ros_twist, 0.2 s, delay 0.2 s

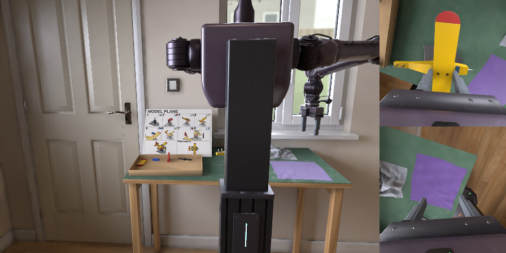R 366 -372 213, -1 0 -100, -94 -34 1, 76. L 414 -49 137, 0 0 -100, 34 -94 0, 45. Base. Camera -915 117 514, 97 7 -21, 7 -100 -1

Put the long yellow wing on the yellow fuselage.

right_twist: {linear: {x: 0.000, y: 0.000, z: 0.000}, angular: {x: 0.00, y: 0.00, z: 0.00}}
right_gripper: {position: 0.076}
left_twist: {linear: {x: 0.001, y: -0.001, z: -0.016}, angular: {x: 0.00, y: 0.00, z: 0.00}}
left_gripper: {position: 0.035}
cmd_vel: {linear: {x: 0.000, y: 0.000}, angular: {z: 0.00}}
